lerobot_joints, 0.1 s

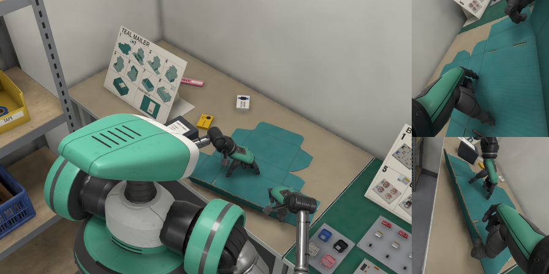R joints -2 44 4 121 63 -67 -24, 431 -249 48, 7 7 -100, 75 66 10, 28, tips 16 17 106, 16 76 108, 6 44 74, -10 40 66, -21 39 60. L joints 54 7 -52 70 48 -61 -16, 564 -79 13, 2 0 -100, -53 85 -1, 71, tips 15 13 123, 15 -104 124, 6 -43 75, -10 -40 67, -22 -39 59. Torso joints 252. Base. Camera -482 -426 1269, 64 31 -70, 44 -90 0
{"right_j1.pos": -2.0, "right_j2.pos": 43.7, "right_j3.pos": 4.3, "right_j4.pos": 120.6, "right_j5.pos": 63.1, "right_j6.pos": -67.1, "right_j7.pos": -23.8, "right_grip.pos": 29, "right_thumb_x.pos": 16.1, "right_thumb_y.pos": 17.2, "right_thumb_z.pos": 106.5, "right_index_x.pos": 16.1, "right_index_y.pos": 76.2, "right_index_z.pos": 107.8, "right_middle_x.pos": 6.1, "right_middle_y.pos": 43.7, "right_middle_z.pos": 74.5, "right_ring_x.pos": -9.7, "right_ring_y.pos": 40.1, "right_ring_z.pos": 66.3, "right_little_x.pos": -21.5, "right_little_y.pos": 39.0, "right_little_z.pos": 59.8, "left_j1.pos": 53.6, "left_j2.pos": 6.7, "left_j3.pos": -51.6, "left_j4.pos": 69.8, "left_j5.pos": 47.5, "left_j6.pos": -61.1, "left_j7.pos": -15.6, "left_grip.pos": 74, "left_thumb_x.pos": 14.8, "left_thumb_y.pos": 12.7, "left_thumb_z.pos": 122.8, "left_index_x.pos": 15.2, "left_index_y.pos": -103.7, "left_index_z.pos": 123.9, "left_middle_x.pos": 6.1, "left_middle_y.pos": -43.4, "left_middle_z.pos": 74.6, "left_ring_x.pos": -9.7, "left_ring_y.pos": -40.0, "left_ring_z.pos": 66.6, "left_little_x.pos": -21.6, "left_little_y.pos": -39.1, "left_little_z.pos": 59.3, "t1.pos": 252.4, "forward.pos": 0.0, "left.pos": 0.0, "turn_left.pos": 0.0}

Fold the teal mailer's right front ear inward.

{"right_j1.pos": 6.9, "right_j2.pos": 42.6, "right_j3.pos": -1.9, "right_j4.pos": 113.9, "right_j5.pos": 62.1, "right_j6.pos": -67.4, "right_j7.pos": -24.3, "right_grip.pos": 29, "right_thumb_x.pos": 15.8, "right_thumb_y.pos": 17.6, "right_thumb_z.pos": 106.8, "right_index_x.pos": 15.8, "right_index_y.pos": 75.9, "right_index_z.pos": 106.9, "right_middle_x.pos": 6.1, "right_middle_y.pos": 43.2, "right_middle_z.pos": 74.3, "right_ring_x.pos": -9.7, "right_ring_y.pos": 40.9, "right_ring_z.pos": 66.3, "right_little_x.pos": -20.5, "right_little_y.pos": 39.0, "right_little_z.pos": 59.9, "left_j1.pos": 52.9, "left_j2.pos": 6.8, "left_j3.pos": -51.6, "left_j4.pos": 68.7, "left_j5.pos": 47.8, "left_j6.pos": -59.8, "left_j7.pos": -16.6, "left_grip.pos": 58, "left_thumb_x.pos": 16.8, "left_thumb_y.pos": -0.3, "left_thumb_z.pos": 126.8, "left_index_x.pos": 16.2, "left_index_y.pos": -91.7, "left_index_z.pos": 126.9, "left_middle_x.pos": 6.2, "left_middle_y.pos": -43.5, "left_middle_z.pos": 73.9, "left_ring_x.pos": -9.8, "left_ring_y.pos": -39.9, "left_ring_z.pos": 65.9, "left_little_x.pos": -21.3, "left_little_y.pos": -39.1, "left_little_z.pos": 59.8, "t1.pos": 252.0, "forward.pos": -0.1, "left.pos": 0.0, "turn_left.pos": 0.0}
